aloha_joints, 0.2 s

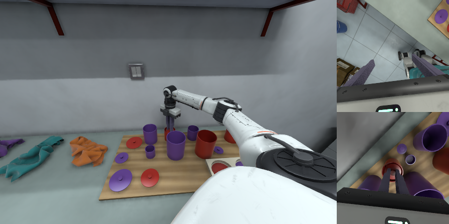R joints 68 58 -63 64 -104 93 -85, 517 -502 101, -1 0 -100, -100 4 1, 16. L joints 139 62 -98 109 125 -115 54, 330 299 411, 0 0 -100, 0 -100 0, 128. Torso joints 387. Base. Head -47 31. Camera 131 -66 580, 58 -63 -51, -74 -68 0
[2.431, 1.081, -1.712, 1.908, 2.188, -2.004, 0.937, 1.00, 1.183, 1.018, -1.091, 1.115, -1.813, 1.617, -1.484, 0.13, 0.387, 0.000, 0.000, 0.000, -0.826, 0.539]

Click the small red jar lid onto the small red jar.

[2.431, 1.082, -1.712, 1.908, 2.188, -2.005, 0.937, 1.00, 1.160, 1.015, -1.095, 1.110, -1.814, 1.587, -1.484, 0.00, 0.387, 0.000, 0.000, 0.000, -0.826, 0.540]
